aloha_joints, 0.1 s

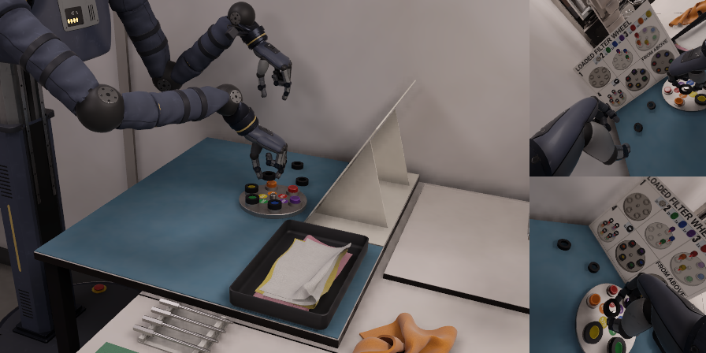R joints 51 1 -79 70 24 -57 46, 548 128 69, 0 0 -100, 87 49 0, 17, tips 15 24 124, 15 67 125, 7 44 68, -10 41 60, -22 41 54. L joints 7 21 11 124 24 -95 4, 475 327 209, 0 0 -100, -100 -1 0, 27, tips 15 -18 125, 15 -76 126, 6 -43 74, -10 -40 66, -22 -39 59. Torso joints 771. Base. Camera 1059 -1116 670, -35 84 -41, 92 40 2
[0.130, 0.374, 0.191, 2.157, 0.410, -1.666, 0.065, 0.28, 0.015, -0.018, 0.125, 0.015, -0.076, 0.126, 0.006, -0.043, 0.074, -0.010, -0.040, 0.066, -0.022, -0.039, 0.059, 0.888, 0.024, -1.377, 1.226, 0.425, -0.992, 0.806, 0.17, 0.015, 0.024, 0.124, 0.015, 0.067, 0.125, 0.007, 0.044, 0.068, -0.010, 0.041, 0.060, -0.022, 0.041, 0.054, 0.771, 0.000, 0.000, 0.000]

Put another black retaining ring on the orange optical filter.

[0.130, 0.373, 0.191, 2.157, 0.411, -1.666, 0.065, 0.28, 0.015, -0.018, 0.124, 0.015, -0.076, 0.126, 0.006, -0.043, 0.074, -0.010, -0.040, 0.065, -0.021, -0.039, 0.060, 0.884, -0.017, -1.377, 1.189, 0.406, -0.997, 0.821, 0.02, 0.015, 0.029, 0.124, 0.015, 0.063, 0.124, 0.007, 0.044, 0.068, -0.010, 0.042, 0.060, -0.021, 0.041, 0.054, 0.771, 0.000, 0.000, 0.000]
